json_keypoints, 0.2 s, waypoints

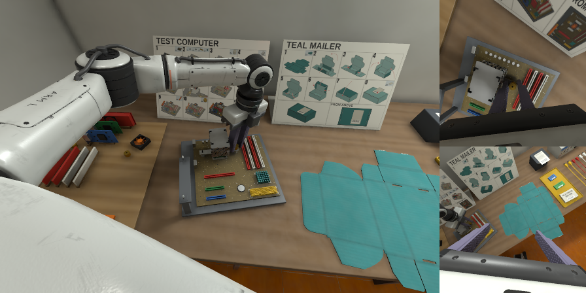R 369 -219 389, 42 3 -91, -34 -92 -19, 128. L 532 143 51, -7 10 -99, 87 -48 -11, 25. Base. Camera 141 31 528, 59 26 -77, 40 -92 0
{"right": {"points": [318.2, -221.9, 498.0, 394.2, -150.6, 403.1, 343.7, -287.0, 375.6]}, "left": {"points": [540.0, 130.8, 169.7, 551.0, 132.5, 48.1, 512.0, 154.2, 53.2]}, "base": [0.0, 0.0, 0.000]}

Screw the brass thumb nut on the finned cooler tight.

{"right": {"points": [318.0, -222.0, 497.9, 394.0, -150.7, 403.0, 343.6, -287.1, 375.5]}, "left": {"points": [539.1, 130.0, 169.1, 548.0, 133.6, 47.9, 514.0, 152.1, 52.2]}}
